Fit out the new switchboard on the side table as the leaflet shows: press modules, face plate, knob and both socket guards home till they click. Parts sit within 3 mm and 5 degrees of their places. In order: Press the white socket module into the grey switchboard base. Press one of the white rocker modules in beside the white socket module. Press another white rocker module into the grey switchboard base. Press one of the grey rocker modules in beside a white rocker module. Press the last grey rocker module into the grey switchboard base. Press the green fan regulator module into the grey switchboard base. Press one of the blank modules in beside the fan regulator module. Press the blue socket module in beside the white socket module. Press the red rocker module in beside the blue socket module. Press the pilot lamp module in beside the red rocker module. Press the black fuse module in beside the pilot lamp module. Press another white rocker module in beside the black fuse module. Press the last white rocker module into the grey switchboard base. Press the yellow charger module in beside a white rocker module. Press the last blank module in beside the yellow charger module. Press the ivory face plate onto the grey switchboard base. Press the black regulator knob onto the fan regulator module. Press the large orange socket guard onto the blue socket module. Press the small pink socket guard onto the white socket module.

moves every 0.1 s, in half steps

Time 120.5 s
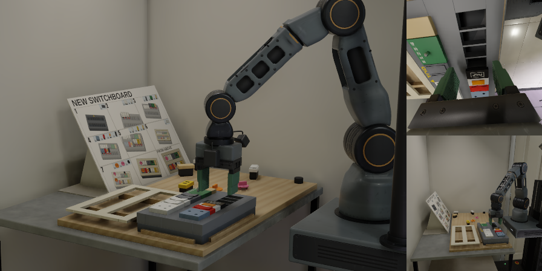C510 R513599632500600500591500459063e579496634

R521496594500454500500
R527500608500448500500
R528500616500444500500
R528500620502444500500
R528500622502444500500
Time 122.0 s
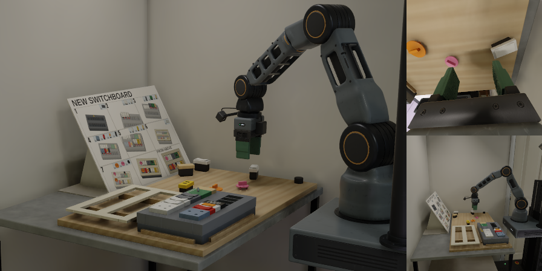C510 R537599726500600500542500591063e579504667

R517514577502460500500
R511526555502472500500
R506528532502484500500
R503522512502492500500
R500512502
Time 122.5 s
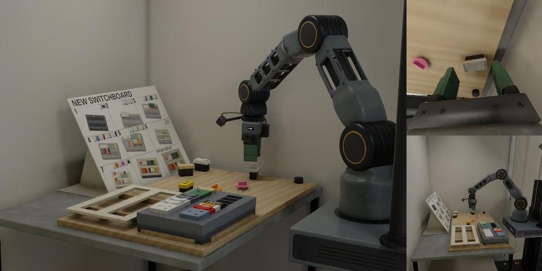C510 R540604739500600500520500598063e577509676

R498504500500500500500
hold
R500500500
hold
R500506500
R500514500
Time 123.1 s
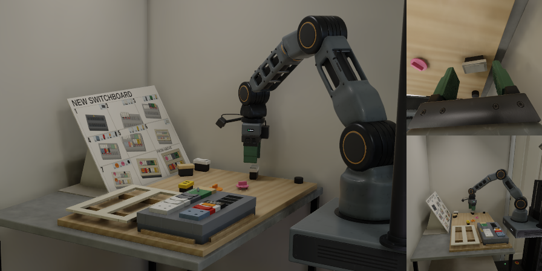C510 R540605739500600500520500598063e577510677

R498522500
R498526500
R500526500
R500522500
R500514500
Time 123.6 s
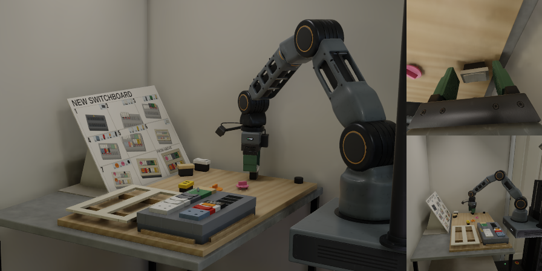C510 R540611739500600500520500598063e575512679

hold
R500500500
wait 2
R500500500500500500460
R500500500500500500460
R500500500500500500460
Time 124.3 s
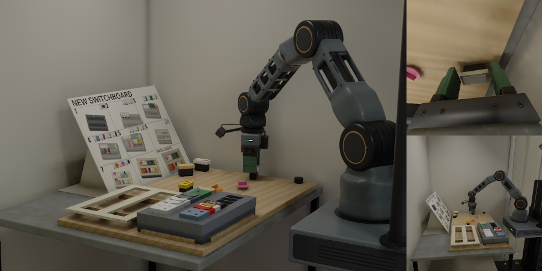C510 R540612739500600500520500598058e575512679

R500500500500500500460
R500500500500500500460
R500500500500500500490
R500494500500500500490
R500484500500500500490
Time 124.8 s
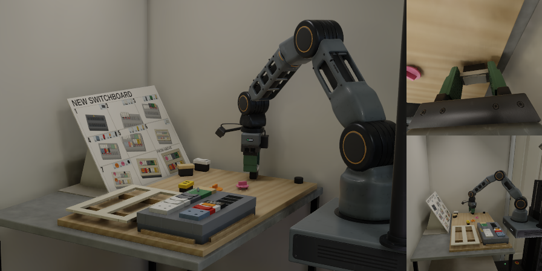C510 R540612739500600500520500598048e575512679

R500468500
R500448498
R499438488500506500500
R495436474500514500500
R488448453500526500500
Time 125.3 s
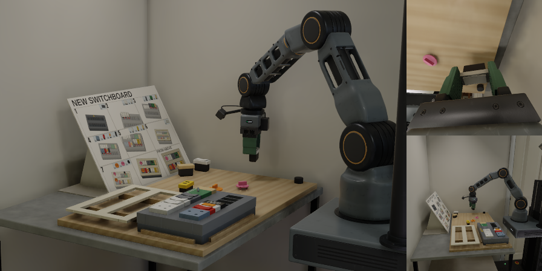C510 R539597735500600501527499596048e578507672

R483468427498540500500
R479486406498548500500
R475496392498554500500
R474500384498558500500
R474500382498558500500
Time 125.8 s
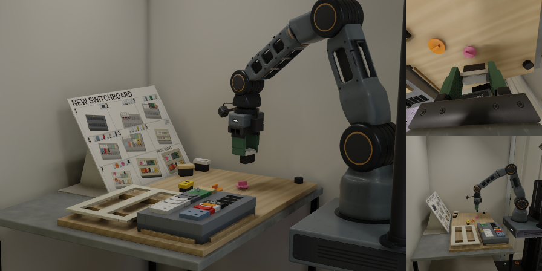C510 R533594707500600501570500572048e582499656

R474500380498558500500
R474500380498558500500
R474502380498558500500
R472502380498558500500
R472500382498558500500
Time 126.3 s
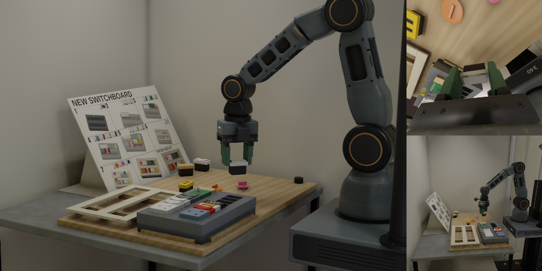C510 R525594674500600501597500524048e586495643

R474500380498558500500
R474500380498558500500
R474500382496558500500
R475500388496556500500
R476502400498552500500
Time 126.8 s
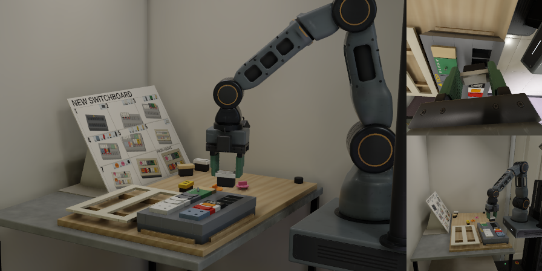C510 R518594643500600501595500470048e587494637

R480506418498544500500
R487510441498532500500
R492512465498520500500
R494512485
hold
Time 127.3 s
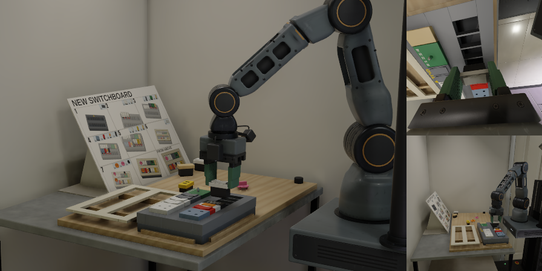C510 R515597631500600500587500450048e583495634

hold
hold
R498506500
R498514500500502500500
R500518500
R500518500
